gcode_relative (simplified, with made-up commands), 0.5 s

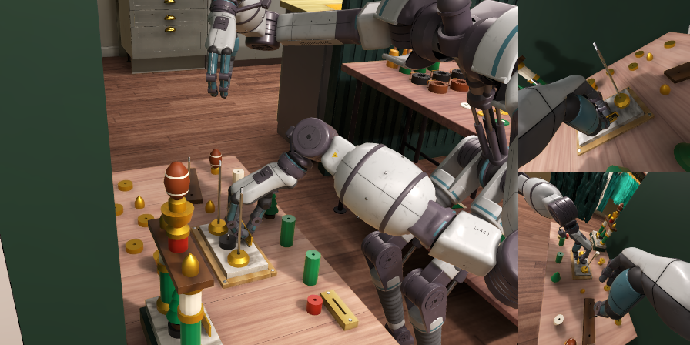R 654 -182 296, 0 0 -100, 58 82 0, 47, tips 21 24 153, 34 91 155, 9 92 155. L 694 89 63, 2 -12 -99, -100 4 -2, 0, tips 22 -50 153, 33 -69 154, 9 -68 155. Base. Camera 1096 944 698, -39 -79 -47, -91 41 6

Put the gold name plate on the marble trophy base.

T1 G91 G1 X0.0 Y0.0 Z0.0 A0.0 B0.0 C0.0 S47.2
T2 G91 G1 X-0.2 Y2.7 Z-1.4 A1.4 B0.0 C0.0 S0.3
